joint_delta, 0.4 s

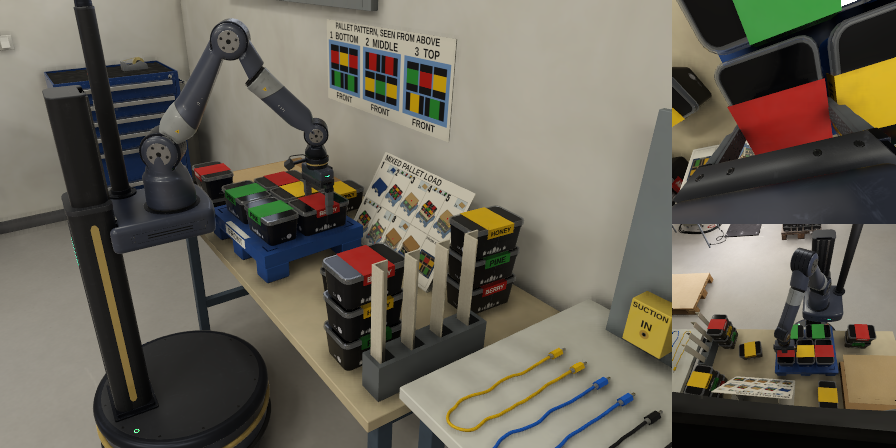R joints 26 42 93 0 45 -31, 454 -191 169, 0 0 -100, -8 100 0, 109. Torso joints 525. Base. Camera -224 -1558 841, 43 79 -44, 88 -48 -2

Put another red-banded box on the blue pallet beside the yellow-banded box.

R501502497500506499501 B500500500
